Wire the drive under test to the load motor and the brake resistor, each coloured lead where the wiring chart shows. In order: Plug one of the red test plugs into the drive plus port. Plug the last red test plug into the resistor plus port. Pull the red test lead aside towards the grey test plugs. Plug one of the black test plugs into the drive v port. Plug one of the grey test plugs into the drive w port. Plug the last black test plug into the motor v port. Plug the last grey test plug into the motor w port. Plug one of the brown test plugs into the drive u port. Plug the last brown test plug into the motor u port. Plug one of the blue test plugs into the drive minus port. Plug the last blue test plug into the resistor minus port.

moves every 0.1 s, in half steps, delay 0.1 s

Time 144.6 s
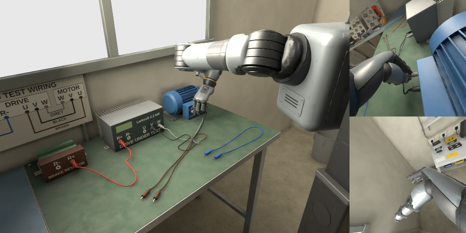C527 R672504510438539568578532554096t517487622i529606623m506607625r482607621e735540431 L525632513496599513552491585000t516453622i525440627m506449626r487459561e508551457

L485506524t503484493i498518493m500513493
L485508524503502501500t502491496i499517494m500510494r500499498
L488508526495502510500t501496499i499514496m500508496r500499500
L488506526493502515500t501498499i499514496m500507496r500500502
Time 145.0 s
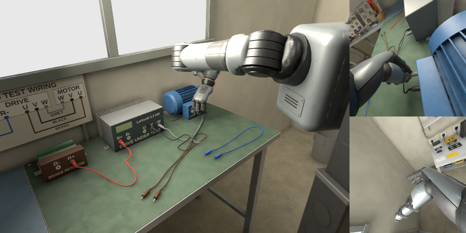C527 R672504510438539568578532554096t517487622i529606623m506607625r482607621e735540431 L525632514496599512552491585000t517451622i525438627m506449626r487459559e508551458

L485506524494500513500
L485506523495500510500r500501503
Lt501496499
Lt501495498i499516495m500508496r500500501
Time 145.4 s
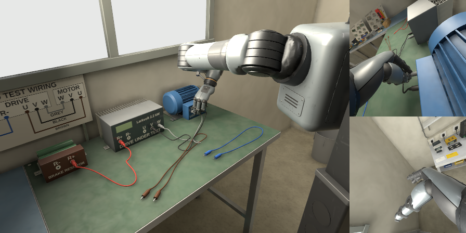C527 R672504510438539568578532554096t517487622i529606623m506607625r482607621e735540431 L525632514490599506552500586000t517452622i525437628m506450626r487459562e512552461

Lt501494498i499517495
L484506521t501493498
Lt501492497i498518494m500509495
Lr500500499
Lt500498499i499515496m500506497
L487506517r500500501
L490506512r500500501
L496504506t500504501i499511497m500501498r500500502
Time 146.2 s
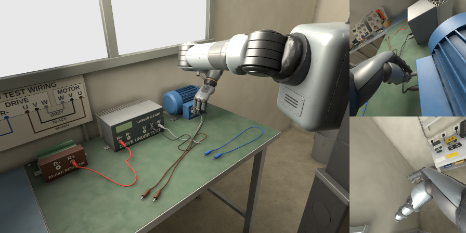C527 R672504510438539568578532554096t517487622i529606623m506607625r482607621e735540431 L525632514490599507552500586000t517451622i525437628m506450626r487459562e512552461

L501504502t500514501i500502497m500490499r500500503
L504504499t500520502i500496498m500483501r500500504
L504502499t499520501i501493498m500483500
L503500497t499511500i500497497m500484500
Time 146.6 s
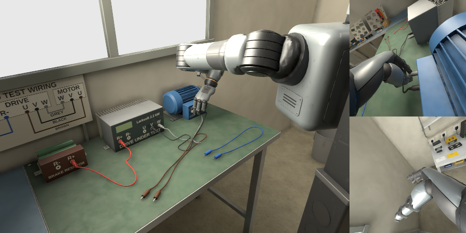C527 R671505511438540567578532553096t517487622i529606623m506607625r482607621e735540431 L526632514489599508552499585011t517466624i525434626m506442624r487459566e511552460

Lm500488500
L503494497t500503500i500501499m500497500
L502488495t500503500i500501501m500502500
L505480492t500501500m500504500
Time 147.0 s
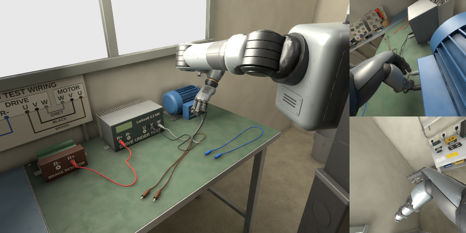C527 R671505511438540567578532553096t517487622i529606623m506607625r482607621e735540431 L526631513489599508552499585025t517473623i525433624m506431624r487459567e510551460

L506472483503498501500t500502501i500499501m500501501
L504470464505494502500t500502500e472474481
L499474445509488501500t500501500m500499500
L489480423513478500500
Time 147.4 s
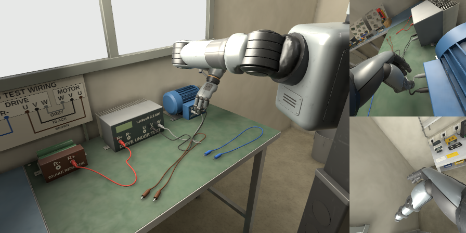C527 R671505511438540567578532554096t517487622i529606623m506607625r482607621e735540431 L527626508488599511550497587026t517475624i525432625m506432625r487459567e504546455

L478488406515470501500
L469494392515464501500
L460496385513458500500
L454498379510452498500
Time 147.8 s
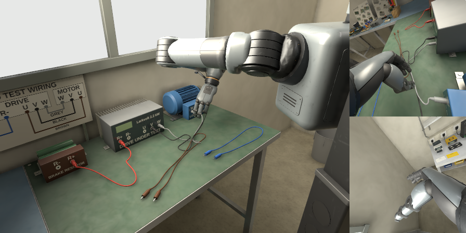C527 R671505511438540567578532554096t517487622i529606623m506607625r482607621e735540431 L522623488484597519529486595027t517475623i525432625m506432624r487459567e490542437

L448500374508448497500
L444502369504446499500
L439504369501446497500
L437506368499444496500
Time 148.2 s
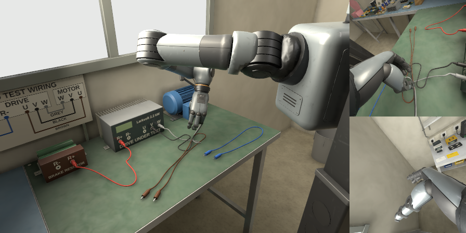C527 R671505511438540567578532554096t517487622i529606623m506607625r482607621e735540431 L510623461477596517492481598027t517475623i525432625m506432624r487459567e482531411

L436506370496444495500
L437506374495446493500
L436508377495446491500
L437510380495448491500
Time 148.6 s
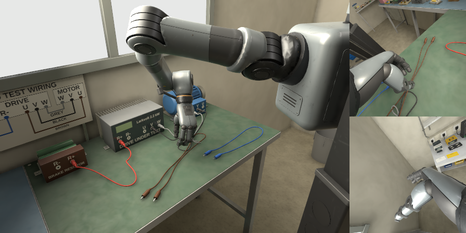C527 R671505511438540567578532554096t517487622i529606623m506607625r482607621e735540431 L496625433477597505453484587027t517475623i525432625m506432624r487459567e486515391

L437512387497452491500e530458449
L440514394498456488500
L445516403499462485500
L451518413502468487500
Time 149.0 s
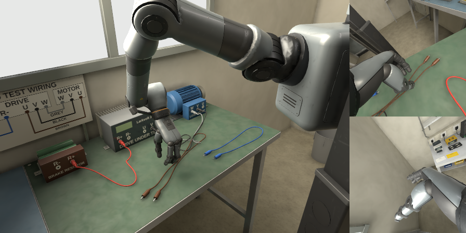C527 R671505511438540567578532554096t517487622i529606623m506607625r482607621e735540431 L482628407486599495423492563027t517475623i525432625m506432624r487459567e491509383

L459520428502476489500
L471518449502484493500
L483512472501492496500
L493506488
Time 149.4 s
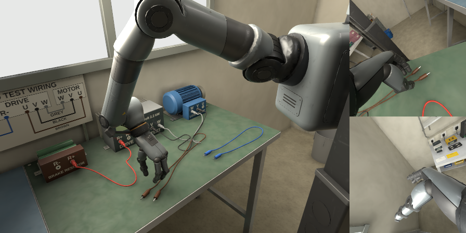C527 R671505511438540567578532554096t517487622i529606623m506607625r482607621e735540431 L476631396492600496415496552027t517475623i525432625m506432624r487459567e491509382

hold
hold
hold
hold
